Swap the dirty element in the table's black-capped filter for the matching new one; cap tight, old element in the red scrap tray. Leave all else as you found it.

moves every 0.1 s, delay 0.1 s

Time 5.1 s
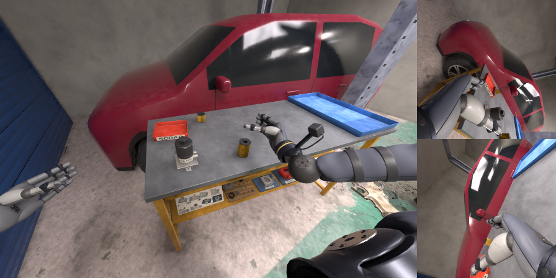C538 R544567360423491564563509577096t515488623i521606624m504606625r487607622l472604602e627536282 L404577307577490563557466425096t515512623i521394624m504394625r487393622l472396602e382597181

hold
R500498500 L500498500
R500493500e500493500 L500493500e500493500
R500487500e500487500 L500487500e500486500
R500481500e500481500 L500481500e500481500
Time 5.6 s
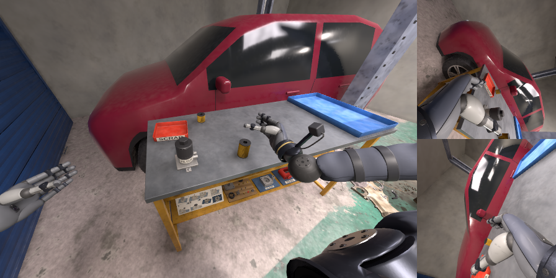C538 R544567360423491563563509577096t515488623i521606624m504606625r487607622l472604602e627536282 L404577307577490563557466425096t515512623i521394624m504394625r487393622l472396602e382598181

R500476500e500476499 L500476500e499478500
R500474500e499474498 L500474500e499476500
R500476499e500476499 L500476499e499477500
R500478499e500479500 L500478499e500479500
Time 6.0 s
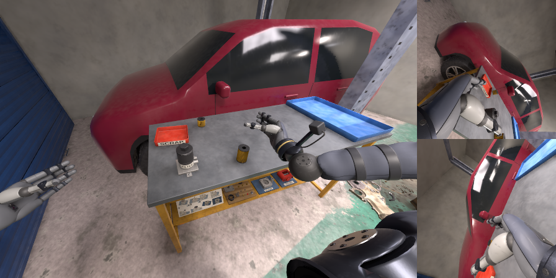C538 R544565360423491564563509577096t515488623i521606624m504606625r487607622l472604602e627535281 L404576307577490563557466425096t515512623i521394624m504394625r487393622l472396602e382598181

R500479500e500480500 L500479500e500479500
R500480500e500480500 L500480500e500480500
R500480500e500480500 L500480500e500480500
R500480500e500480500 L500480500e500480500
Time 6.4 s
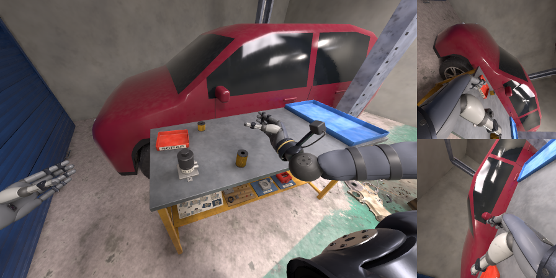C538 R544565360423491564563509577096t515488623i521606624m504606625r487607622l472604602e626535281 L404576307577490563557466425096t515512623i521394624m504394625r487393622l472396602e382597181

R500480500e500481501 L500481500e500480500
R500481500e500481501 L500481500e501480500
R500479500e500479500 L500479500e500479500
R500479500e500479500 L500479500e500480500
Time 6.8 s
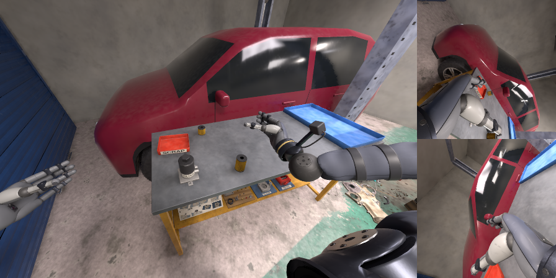C538 R544565360423491564563509577096t515488623i521606624m504606625r487607622l472604602e627535281 L404576307577489563557466425096t515512623i521394624m504394625r487393622l472396602e382598181

R500482500e500482501 L500481500e501481500
R500487500e501487503 L500487500e503484499
R500494500 L500494500
hold
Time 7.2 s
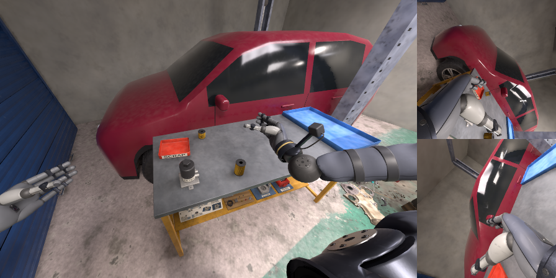C538 R544567360423491563563509577096t515488623i521606624m504606625r487607622l472604602e627536282 L404578307577490563557467425096t515512623i521394624m504394625r487393622l472396602e382598181

R500500500
hold
hold
hold
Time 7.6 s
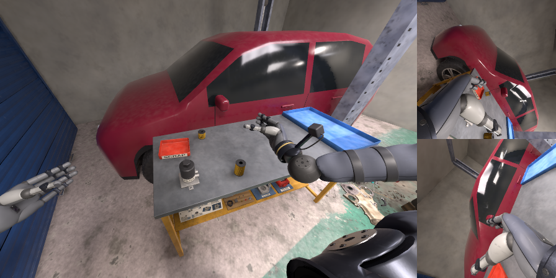C538 R544567360423491564563509577096t515488623i521606624m504606625r487607622l472604602e627536282 L404577307577490563557466425096t515512623i521394624m504394625r487393622l472396602e382597181

L501499500 B506500494
B519500482
R500501503 B535499466
R500503507 B547498454
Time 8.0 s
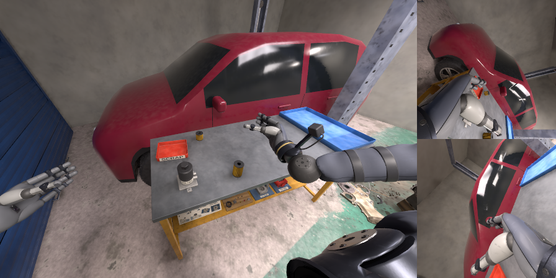C538 R543566360423490563563509577096t515488623i521606624m504606625r487607622l472604602e626536284 L404577307577489563557467425096t515512623i521394624m504394625r487393622l472396602e383597180

L499503509 B551498450
L501501505 B548498455
B539499463
R502497494 B524499477
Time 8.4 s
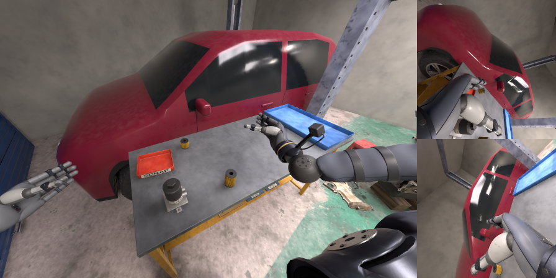C538 R544567360423491564563510577096t515488623i521606624m504606625r487607622l472604602e627535280 L404578307577490563557466425096t515512623i521394624m504394625r487393622l472396602e384597175

hold
R499497494 L500498493
L499498494
hold
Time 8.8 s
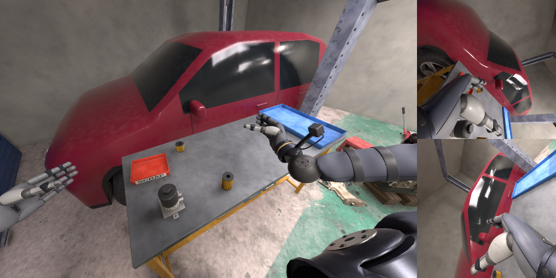C538 R543567360423491563563509577096t515488623i521606624m504606625r487607622l472604602e627536282 L404577307577489563557467425096t515512623i521394624m504394625r487393622l472396602e382597182

hold
hold
hold
hold
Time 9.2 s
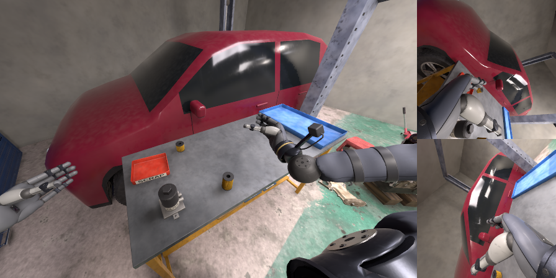C538 R543567360423491564563509577096t515488623i521606624m504606625r487607622l472604602e627536281 L404577307577490563557466425096t515512623i521394624m504394625r487393622l472396602e382597180

hold
hold
hold
R501500501500500501500
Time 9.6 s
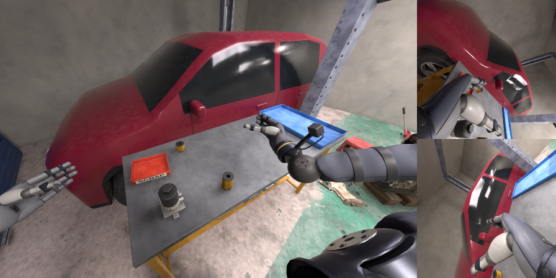C538 R543567360423491564563509577096t515488623i521606624m504606625r487607622l472604602e627536282 L404577307577490563557466425096t515512623i521394624m504394625r487393622l472396602e382597181

R501500501499500504500
R502500502498501507500
R504500504497502510500
R505500506496502513500
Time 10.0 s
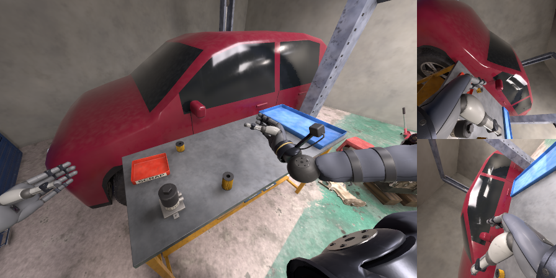C538 R544567361425487564563516576096t515488623i521606624m504606625r487607622l472604602e627537282 L404577307577490563557466425096t515512623i521394624m504394625r487393622l472396602e382597181

R506500508495502516500
R507501508495503519500e501509503
R507502509494503523500e501511504
R508503510493503526500e502514503
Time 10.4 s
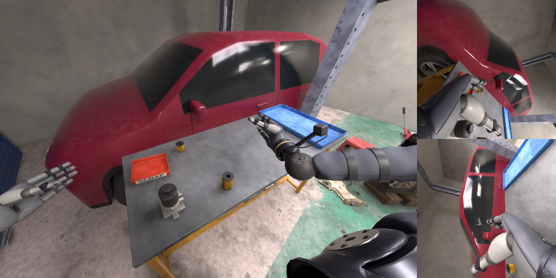C538 R547566364433473569558537572096t515488623i521606624m504606625r487607622l472604602e628541283 L404577307577490563557466425096t515512623i521394624m504394625r487393622l472396602e382597181

R510503511493504528500e502515503
R511506512493505530500e501516505
R511508513493505533500e501519505
R511510513492505536500
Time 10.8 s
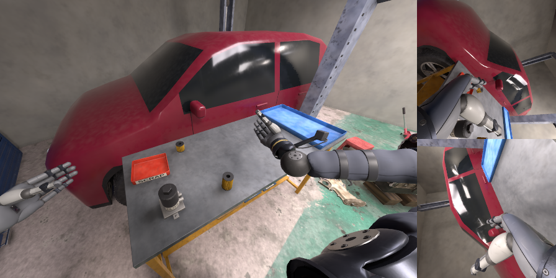C538 R552568370453455576539567563096t515488623i521606624m504606625r487607622l472604602e628547285 L404577307577490563557466425096t515512623i521394624m504394625r487393622l472396602e382597181

R511511512491506538500
R510514512491507540500
R509516512491507542500
R507519512491508544500
